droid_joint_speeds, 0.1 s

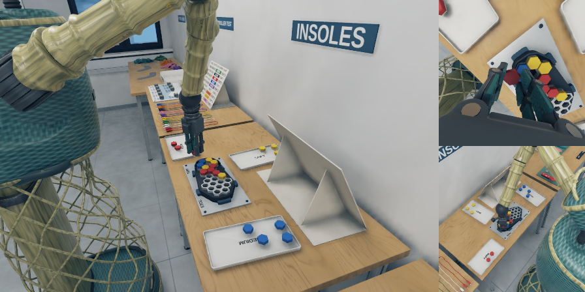R joints 119 19 34 126 -89 -39 57, 543 -71 107, 0 0 -100, 58 -81 0, 29. Torso joints 807. Base. Camera 329 -1034 641, 28 84 -47, 94 -34 -4

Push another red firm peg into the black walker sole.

[0.11, 0.37, -0.31, -0.01, 0.12, 0.07, -0.32, 0.84, 0.003, 0.000, 0.000, 0.00]
